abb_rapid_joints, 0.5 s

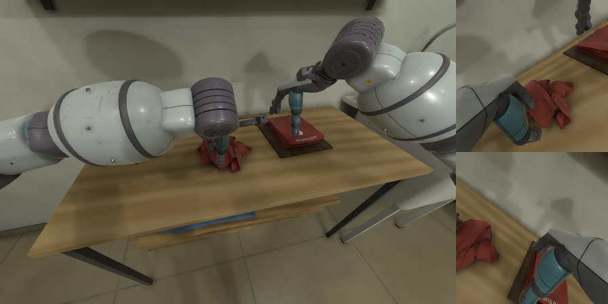R joints 82 66 -24 127 -118 94 -136, 654 -339 159, 0 0 -100, 100 0 0, 119, tips 21 -14 152, 30 130 154, 6 130 155. L joints 121 24 -82 124 51 -102 94, 624 -89 86, 1 0 -100, -100 0 -1, 46, tips 21 -25 153, 30 -91 155, 6 -91 154. Torso joints 283. Base. Camera 257 -22 438, 71 -20 -68, -27 -96 0
T_ROB_R: MoveAbsJ [81.7,65.7,-24.3,127.4,-117.8,93.5,-136.5], vmax, fine, tool0;
T_ROB_R: g_MoveTo 119.0;
T_ROB_R: Set_thumb [21.3,-13.5,151.9];
T_ROB_R: Set_index [30.0,129.5,153.6];
T_ROB_R: Set_middle [5.7,130.2,154.5];
T_ROB_L: MoveAbsJ [120.6,23.5,-82.4,124.3,51.1,-101.9,93.6], vmax, fine, tool0;
T_ROB_L: g_MoveTo 45.8;
T_ROB_L: Set_thumb [21.3,-25.0,153.3];
T_ROB_L: Set_index [29.6,-91.0,154.7];
T_ROB_L: Set_middle [6.0,-91.4,154.3];
Set_torso [283.0];
Set_base [0.0,0.0,0.0];

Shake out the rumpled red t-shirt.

T_ROB_L: MoveAbsJ [118.9,23.7,-83.8,124.4,48.7,-101.2,93.9], vmax, fine, tool0;
T_ROB_L: g_MoveTo 45.9;
T_ROB_L: Set_thumb [21.5,-24.6,153.3];
T_ROB_L: Set_index [29.6,-91.1,154.7];
T_ROB_L: Set_middle [6.0,-91.6,154.2];
